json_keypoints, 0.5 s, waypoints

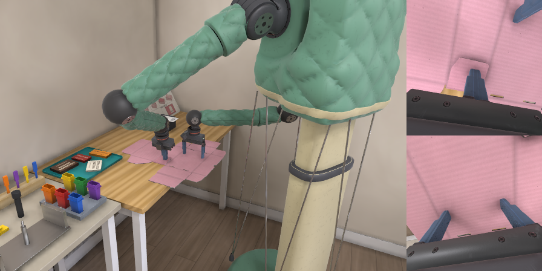R 536 178 15, 0 0 -100, 85 53 0, 100. L 563 336 22, 11 -17 -98, -85 -53 0, 0. Base. Camera -789 1015 798, 76 -52 -39, -55 -84 3
{"right": {"points": [536.4, 178.0, 134.9, 485.8, 146.0, 14.9, 587.1, 209.5, 14.9]}, "left": {"points": [550.2, 356.9, 139.1, 554.7, 330.6, 21.7, 571.7, 341.2, 21.7]}, "base": [0.0, 0.0, 0.000]}

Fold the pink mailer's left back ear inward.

{"right": {"points": [537.0, 178.4, 130.0, 485.5, 146.2, 10.4, 587.0, 210.0, 9.6]}, "left": {"points": [538.8, 342.4, 201.3, 543.7, 321.9, 82.7, 560.8, 332.6, 83.3]}}
